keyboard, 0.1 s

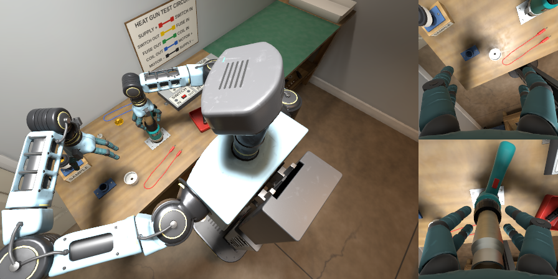R -279 724 507, 0 100 0, 76 0 65, 56, tips 19 -36 131, 19 36 131, -19 36 131, -19 -37 131. L -399 614 275, 0 100 0, 95 0 30, 112, tips 18 66 131, 19 -66 131, -19 -67 131, -19 66 131. Base. Camera 887, -1 87 49, 100 1 0

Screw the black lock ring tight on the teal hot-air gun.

R> r21 s1 q4 z6 thumb 0 -6 0 index 0 6 1 middle 0 6 0 ring 0 -5 1 L> x1
